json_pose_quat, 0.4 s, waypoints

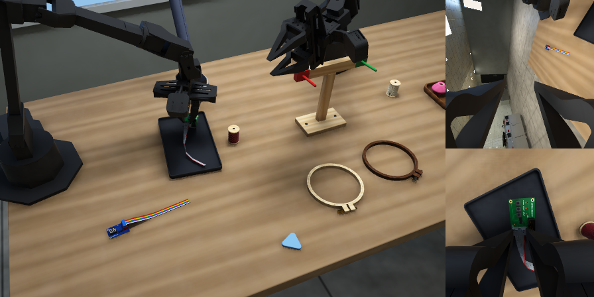R 149 -96 52, -3 -2 -100, 63 78 -3, 16. L 370 -7 305, 11 -94 -32, -6 31 -95, 39. Camera 873 -443 733, -60 38 -70, 54 84 -1
{"right": {"position": [0.149, -0.096, 0.052], "rotation": [0.012, -0.332, -0.943, 0.014], "gripper": 0.016}, "left": {"position": [0.370, -0.007, 0.305], "rotation": [0.028, -0.055, 0.810, -0.584], "gripper": 0.039}}

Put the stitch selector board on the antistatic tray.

{"right": {"position": [0.144, -0.094, 0.030], "rotation": [0.007, -0.333, -0.943, 0.008], "gripper": 0.012}, "left": {"position": [0.370, -0.008, 0.305], "rotation": [0.029, -0.055, 0.812, -0.580]}}
